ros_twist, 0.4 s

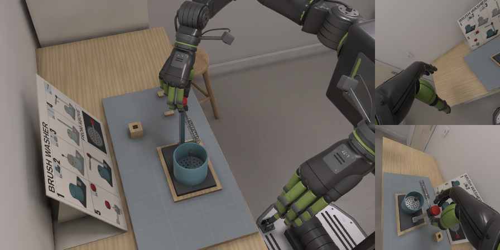R 490 -248 259, 2 2 -100, 72 69 2, 35, tips 15 22 124, 24 72 125, 6 72 125, -10 40 66, -22 40 58. L 422 198 401, 0 0 -100, -100 0 0, 96, tips 15 12 123, 21 -106 124, 4 -106 125, -13 -107 122, -28 -104 102. Camera 768 460 1010, -26 -61 -75, -93 38 0

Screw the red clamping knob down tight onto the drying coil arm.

right_twist: {linear: {x: 0.000, y: -0.001, z: 0.001}, angular: {x: 0.01, y: 0.00, z: 1.74}}
right_gripper: {position: 0.035}
right_thumb: {thumb_x: 0.000, thumb_y: 0.000, thumb_z: 0.000}
right_index: {index_x: 0.000, index_y: 0.000, index_z: 0.000}
right_middle: {middle_x: 0.000, middle_y: 0.000, middle_z: 0.000}
right_ring: {ring_x: 0.000, ring_y: 0.000, ring_z: 0.000}
right_little: {little_x: 0.002, little_y: -0.001, little_z: 0.003}
left_twist: {linear: {x: 0.000, y: 0.000, z: 0.000}, angular: {x: 0.00, y: 0.00, z: 0.00}}
left_gripper: {position: 0.096}
left_thumb: {thumb_x: 0.000, thumb_y: 0.000, thumb_z: 0.000}
left_index: {index_x: 0.000, index_y: 0.000, index_z: 0.000}
left_middle: {middle_x: 0.000, middle_y: 0.000, middle_z: 0.000}
left_ring: {ring_x: 0.000, ring_y: 0.000, ring_z: 0.000}
left_little: {little_x: 0.000, little_y: 0.000, little_z: 0.000}
